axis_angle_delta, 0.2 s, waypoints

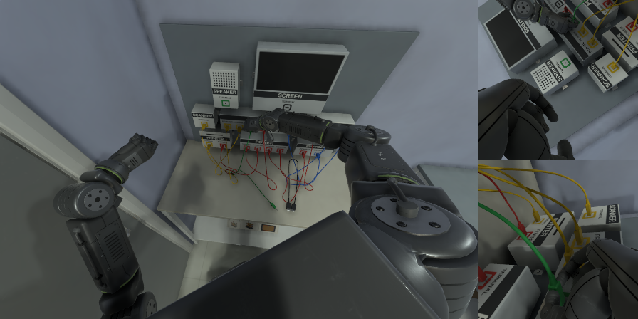R 643 -338 1062, 48 -32 -82, 55 83 0, 1, tips 17 29 91, 16 48 92, 6 38 53, -8 36 47, -19 35 43. L 538 98 1266, 98 5 -17, -5 100 0, 14, tips 14 -21 90, 14 -58 91, 5 -37 62, -8 -34 55, -18 -33 50. Base. Head -25 52. Camera 119 -31 1603, 56 -26 -79, -42 -91 0

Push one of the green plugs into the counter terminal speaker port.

right position: 0.5 -0.4 -0.1; rotation: 0.17 -0.08 -0.98 0.1; gripper: 0.0; thumb: 0.2 2.5 -2.0; index: 0.6 -2.4 -2.1; middle: 0.0 0.0 0.0; ring: 0.0 0.0 0.0; little: 0.1 -0.1 0.0
left position: 0.2 -0.1 -0.1; rotation: 0.33 0.94 0.01 0.1; gripper: 1.4; thumb: 0.0 0.0 0.0; index: 0.0 0.0 0.0; middle: 0.0 0.0 0.0; ring: 0.0 -0.1 -0.1; little: 0.0 0.0 0.0
base: 0.0 0.0 0.0
